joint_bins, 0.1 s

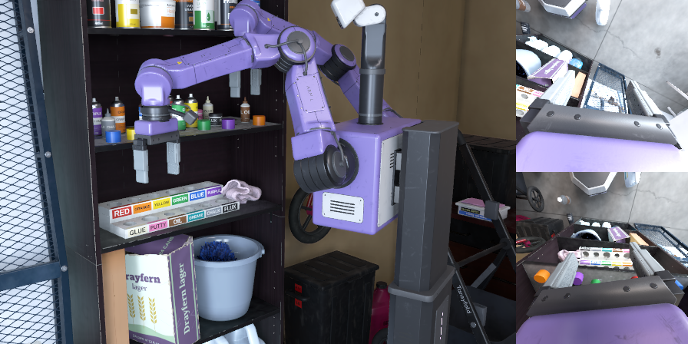R joints 141 5 81 62 84 140 -172, 423 20 1286, 0 0 -100, 0 100 0, 94. L joints 162 -16 -50 107 51 -88 -29, 376 451 1134, 0 0 -100, 0 100 0, 94. Torso joints 728. Base. Camera -499 1412 1422, 52 -83 -22, -85 -53 0

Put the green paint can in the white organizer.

129 131 131 135 125 121 139 255 128 128 130 132 127 141 116 255 128 128 128 128
